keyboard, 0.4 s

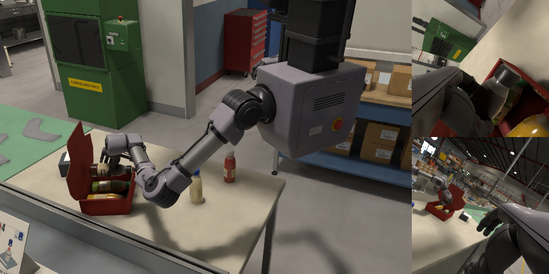R 262 566 1578, -43 89 -14, -89 -44 -9, 60, tips 15 9 124, 24 84 125, 5 84 125, -14 84 122, -36 85 110. L -408 819 1187, -40 91 -4, 5 -2 -100, 44, tips 15 -17 124, 23 -76 125, 5 -77 125, -14 -78 122, -33 -72 109. Base. Camera 966, 0 49 87, 100 1 0

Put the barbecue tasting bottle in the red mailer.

R> x1 L> a17 f49 s18 k11 x15
